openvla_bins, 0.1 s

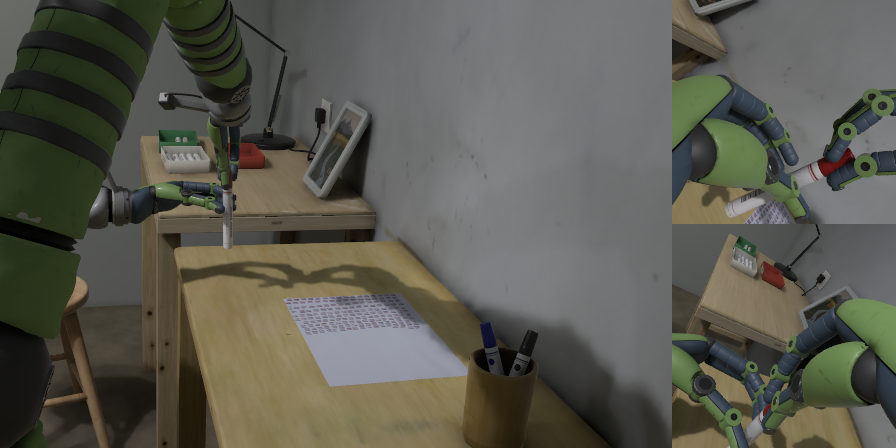R -177 -78 1284, -5 82 57, 0 -57 82, 7, tips 15 29 147, 24 49 144, 5 52 144. L -188 -32 1304, 94 16 -29, -33 24 -91, 31, tips 14 -19 147, 22 -64 144, 5 -65 144. Camera 528, 7 -95 -30

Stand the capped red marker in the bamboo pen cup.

128 128 128 128 128 128 0 128 128 128 128 128 128 128 128 128 128 128 128 128 128 128 106 128 128 128 128 128 128 128 128 128
